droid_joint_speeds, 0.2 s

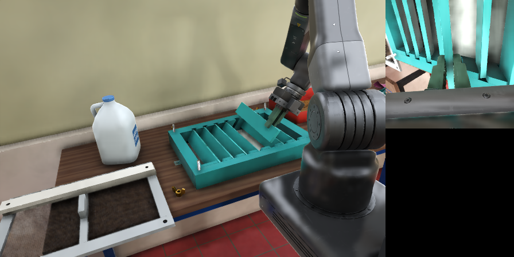R joints 24 43 102 42 59 -54, 402 -63 106, 4 61 -79, 0 -79 -61, 10. Torso joints 448. Base. Camera -301 420 533, 86 -25 -45, -33 -94 -9

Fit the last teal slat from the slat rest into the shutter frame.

[0.05, -0.01, 0.02, -0.09, -0.16, 0.00, 1.00, 0.000, 0.000, 0.000, 0.00]
